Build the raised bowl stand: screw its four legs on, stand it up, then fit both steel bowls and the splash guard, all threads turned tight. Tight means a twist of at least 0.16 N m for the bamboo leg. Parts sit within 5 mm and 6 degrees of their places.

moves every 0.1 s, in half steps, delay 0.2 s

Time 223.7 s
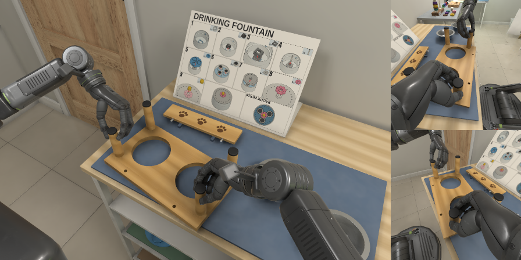C546 R502641342444582489481500598018t514532623i521565625m504565625r487560622l472562610e554603249 L442642390491582443401501516018t515469624i521435625m503436625r487440622l472438609e358624388

L501496498500510500500
R498498499 L498496499
hold
Lt500470487m501508497
hold
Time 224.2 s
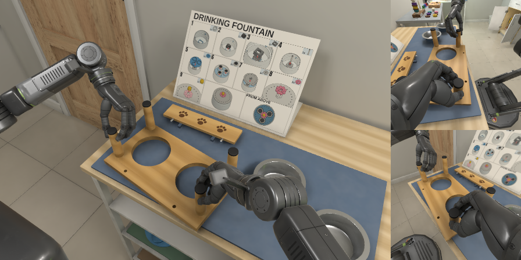C546 R502642342443582499499500600018t515532623i521565625m504565625r487560622l472562610e554600243 L442642390481582445406501534018t517469624i521436625m503437625r487440622l472438609e365623390

R498500499
hold
hold
R499500497500514500500 L501498498500514500500
R499500497500526500500 L501496498500526500500
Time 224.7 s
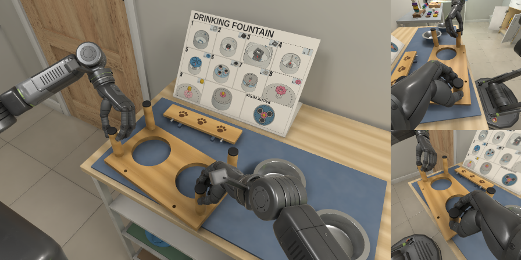C546 R502642342443582499499500600018t515532623i521565625m504565625r487560622l472562610e554601244 L442642390481582445406501533018t516469624i521436625m503437625r487440622l472438609e365623390

R499500496500532500500 L503496497499532502500
R499500496498532499500t505528488m501490496 L503496497499532502500e542478512
R497500495498532499500 L503496497502534501500e535468514
R497500497500532500500 L503496499502534501500t499470487e534466513
R497500495500532500500 L501498498500532500500e535468514
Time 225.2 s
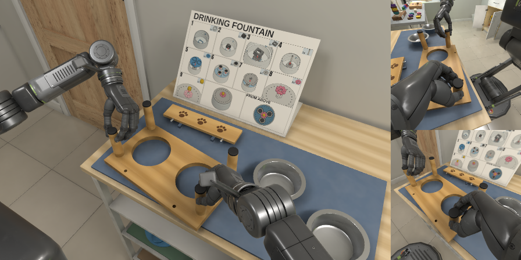C546 R502642342444582512522500598018t515532623i522565625m504565625r487560622l472562610e553599240 L443642390469581451415500553018t516469624i521436625m503437624r487440622l472438609e373621392

R497500495500530500500 L501496498500530500500e532470511
R497500497500520500500 L501496498500520500500
hold
Lt499474489i499513495
Lt499471487i499514494
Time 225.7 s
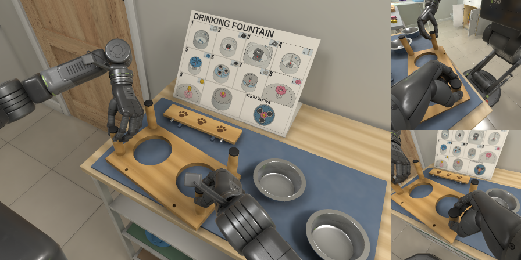C546 R502642342449582525543499590018t516532623i522565625m504564625r487560622l472562610e552599238 L443642390459582459430501571017t515469624i521438625m503435625r487440622l472438609e380614394

Rt503522492i499486495m500492497 Lt499477492i500511496m501507498
R498498499t501508498i500495499m500497499 L499496497t500492498i500504499m500503499
Rt500499500i500501500m500501500r500501500l500501500 Lt500501500i500499500m500499500r500499500l500499500e499488504
Rt500499500i500501500m500501500r500502500l500502500 Li500498500m500499500r500498500l500498500
R498498499500496500500t500499500i500502500m500502500r500503500l500503500 L498496499500498500500t501501500i500498500m500498500r500497500l500497500
R498498499498482499500t500498500i500502500m500502500r500503500l500503500 L497498501500488500500t500501500i500498500m500498500r500497500l500497500e482494503
R499498502498468499500t500493500i500505500m500506500r500507500l500507500 L497498501500476500500t500506499i500494500m500495500r500493500l500493500
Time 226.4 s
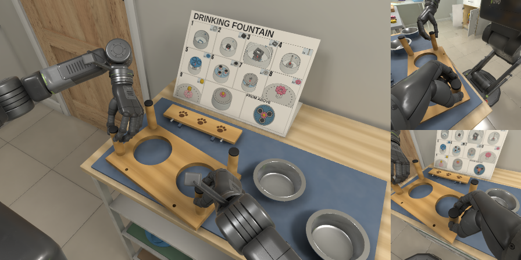C546 R502642342449582525543500590023t515529624i522567626m504566625r487562622l472563610e552599238 L443641390459582459430500571022t515472624i521437625m503434625r487438622l472437609e380613395

R499498504500462500500t500491500i499507500m500507500r500510500l501510500 L497498503502468501500t500510499i500492500m501493500r500490500l500490500
R499496504502460501500i499504500m500505500r500509500l500510500 L497498503500466500500t500507500i500493501m501495500r500491500l500491500
R499496504500458500500t500497500e506498525 L497498503500466500500
R498496506500458500500 L497498503500466500500
R499496504500458500500 L497500503500466500500t500499500
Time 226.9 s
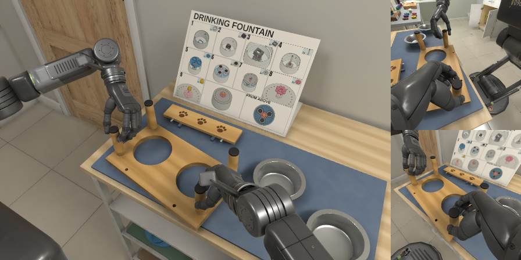C546 R502642342444582508515500599038t515521624i521574626m504573625r487573622l472575610e553599240 L443641391469582451415500553038t515480624i521428625m504427625r487427622l472426609e373613395

R497498503502458501500l501500500 L497500501500468500500
R497498503500458500500 L496498501500468500500
R497498503500458500500 L496498501502470501500
R497496503500460500500 L497498501502480501500
R497498503500460500500 L498498499500492500500
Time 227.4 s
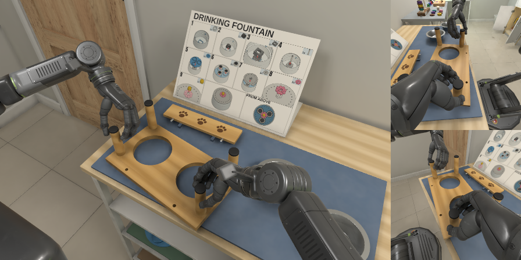C546 R502642343444582487478501597038t515520624i521573626m504574625r487574622l473576610e555601249 L443641391485582444403499526038t515480624i521427626m504427625r487426622l472425609e361614393

R499498504500458500500
R499498504500458500500
R497498503500460500500
R495498503500460500500e494504557
R495498503500460500500
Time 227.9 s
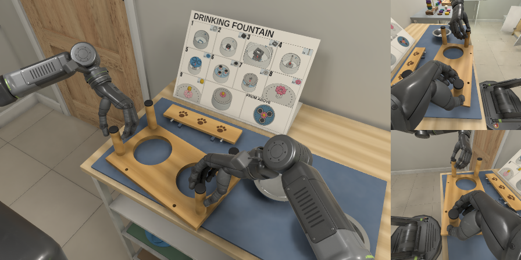C546 R502642344453582467444500583038t515520624i521573626m504574625r487574622l473576610e554606263 L443641392488582444402499520038t515480624i521427626m504427625r487426622l472425609e358614392

R495498503501458498500
R495498503500460500500
R497498501500460500500
R497498501500460500500
R496498501500462500500
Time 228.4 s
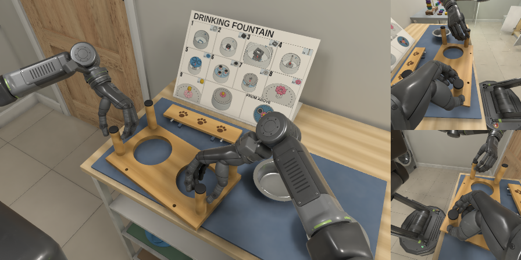C546 R501642344467582453418500557038t515520624i521573626m504574625r487574622l473576610e552607278 L443641392488582444402499520038t515480624i521427626m504427625r487426622l472425609e358614392

R496498501500476500500
R498500499501490498500
hold
hold
hold
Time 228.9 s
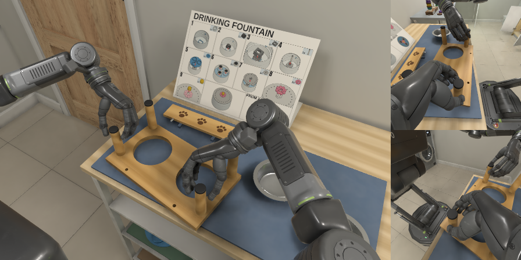C546 R501642344479582447407501538038t515520624i521573626m504574625r487574622l473576610e549608288 L443641392488582444402499520038t515480624i521427626m504427625r487426622l472425609e358614392

hold
R501496496499502502500t500505501i500494500m500495501r500494500l500496500 L500500500501500498500t500495500i500507499m500505500r500506500l500505500
R502494494t500510501i500488500m500489501r500488500l500491500 L502500501t500490500i500512499m500511500r500512500l500511500
Rt500511500i500487500m500488500r500487500l500490500 Lt500489500i500512500m500512500r500513500l500512500
Rt500511500i500494500m500493500r500494500l500489500 L501500498t500490500i500504500m500510500r500506499l500506500
R501500498t500501499i500497499m500498499r500494500l500494500 Lt500503500i500497500m500505500r500504499l501505500
Rt501513496i499491497m500496498l500494499 Lt501494498i499506498m500501499r500504500l500505500
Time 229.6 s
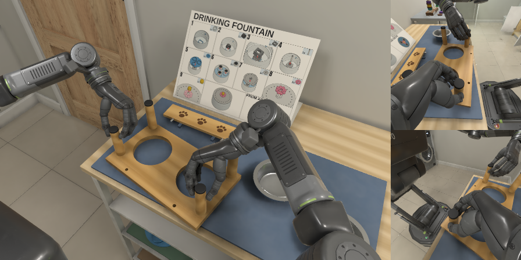C546 R502641344478582447408500538022t515528625i521565626m504565626r487563622l473568610e549608287 L444642392489582444402500520022t515473624i521436626m504436625r487437622l472434610e358614392

Rt502525490i499484494m501492496 Lt502481494i499514496m501503498
Rt503533486i499480492m501490495l500498500 Lt503470489i499518495m501506497
Lt502476492i500514496
R498498499500504500500i499479493m500489496r500499500l500499500 L499498497500502500500t502476492i499515496r500501500
R501498498502516501500i499479492e509494478 L501498498500516500500t502473490i499517494m500508497
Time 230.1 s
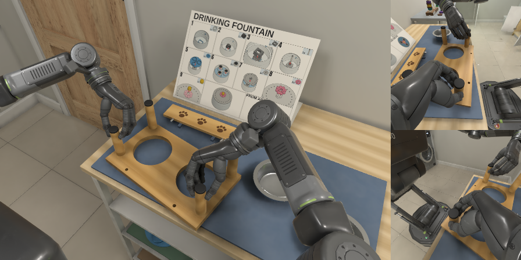C546 R502641344478582447408500538018t516531624i521564626m504564625r487558622l472560609e549608287 L444642392489582444402500520019t515471624i521437626m504438625r487443622l472441610e358614392

R503498497502530501500i498479492 L503498497500532500500t503472489i499518493
R504498495500540500500 L506498496500540500500t503471488i499519493m500509496
R503498497500542500500 L506498496500542500500t502468486i499520492
R503498497500542500500 L504498495500542500500i499520493
R504498495500540500500 L502498494500542500500
